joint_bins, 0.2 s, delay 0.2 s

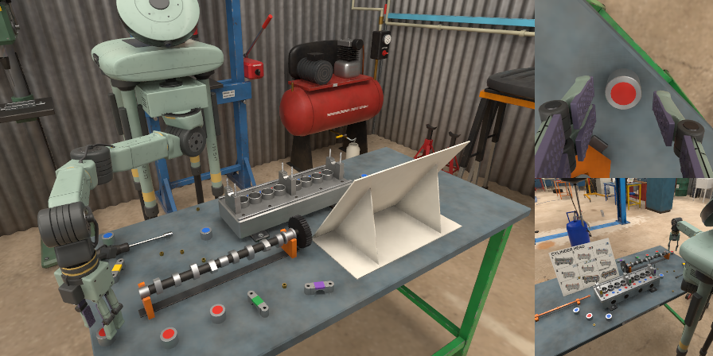R joints 65 98 -87 58 -84 97 -140, 759 -380 56, 0 0 -100, -72 -69 0, 50. Torso joints 601. Base. Camera 1382 -326 652, -77 43 -47, 50 86 -3

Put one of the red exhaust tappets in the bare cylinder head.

128 125 127 130 127 125 129 106 128 128 128 128
